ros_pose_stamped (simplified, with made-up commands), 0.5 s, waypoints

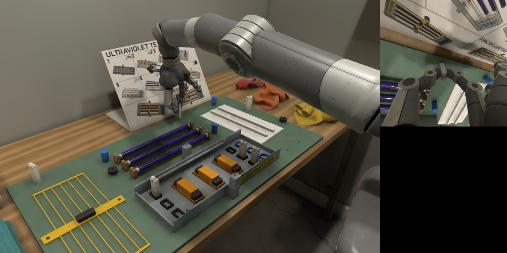R 798 -299 73, 2 -19 -98, 11 -97 20, 5, tips 0 -16 175, 30 116 164, 0 12 177, -30 117 163. Base. Camera 170 484 565, 51 -70 -50, -81 -59 1
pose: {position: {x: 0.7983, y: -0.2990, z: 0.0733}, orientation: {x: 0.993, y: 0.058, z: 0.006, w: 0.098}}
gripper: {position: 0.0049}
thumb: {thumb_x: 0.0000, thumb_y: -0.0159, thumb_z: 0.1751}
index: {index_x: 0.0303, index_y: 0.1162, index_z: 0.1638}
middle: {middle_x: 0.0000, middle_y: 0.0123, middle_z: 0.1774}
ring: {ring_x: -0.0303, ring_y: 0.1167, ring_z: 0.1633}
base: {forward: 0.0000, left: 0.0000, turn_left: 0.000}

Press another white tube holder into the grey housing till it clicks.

pose: {position: {x: 0.7749, y: -0.2933, z: 0.1345}, orientation: {x: 0.993, y: 0.058, z: 0.006, w: 0.098}}
gripper: {position: 0.0000}
thumb: {thumb_x: 0.0000, thumb_y: 0.0114, thumb_z: 0.1606}
index: {index_x: 0.0303, index_y: 0.1009, index_z: 0.1739}
middle: {middle_x: 0.0000, middle_y: -0.0285, middle_z: 0.1517}
ring: {ring_x: -0.0303, ring_y: 0.1011, ring_z: 0.1735}
base: {forward: 0.0002, left: 0.0000, turn_left: 0.000}
